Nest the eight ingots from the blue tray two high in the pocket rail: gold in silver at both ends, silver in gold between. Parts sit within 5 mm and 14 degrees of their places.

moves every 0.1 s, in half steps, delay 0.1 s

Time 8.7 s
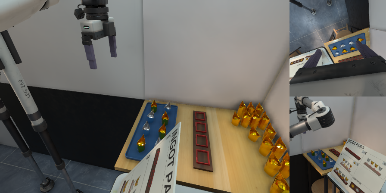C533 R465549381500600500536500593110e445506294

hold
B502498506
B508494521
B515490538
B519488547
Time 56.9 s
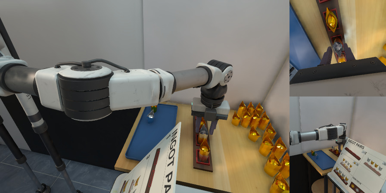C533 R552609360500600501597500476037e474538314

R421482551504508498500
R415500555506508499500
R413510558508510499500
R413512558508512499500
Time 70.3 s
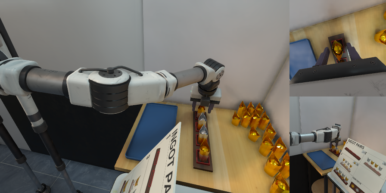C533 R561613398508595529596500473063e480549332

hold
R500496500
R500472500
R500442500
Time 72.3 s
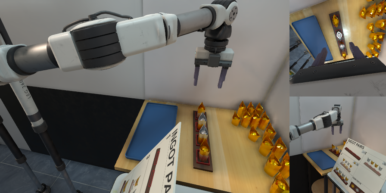C533 R555572380500600500596500473072e478522333

hold
hold
hold
hold
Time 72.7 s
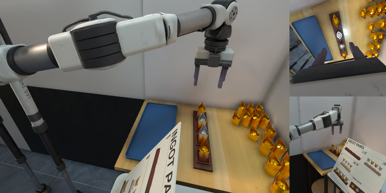C533 R555572380500600500596500473072e478522333

done
